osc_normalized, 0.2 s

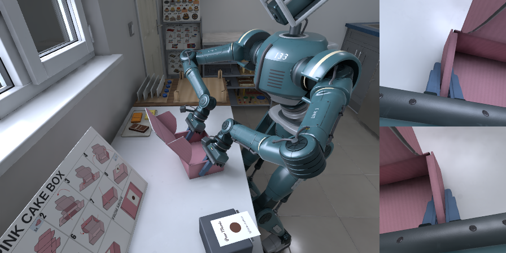R 441 -109 24, 55 0 -84, 0 -100 0, 9. L 446 111 26, 59 0 -81, -1 -100 0, 9. Base. Camera 669 701 641, -25 -80 -54, -95 32 -4

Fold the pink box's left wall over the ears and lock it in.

[0.000, 0.000, 0.000, 0.000, 0.000, 0.000, 0.85, 0.000, 0.000, 0.000, 0.000, 0.000, 0.000, 0.86, 0.015, -0.017, 0.012]
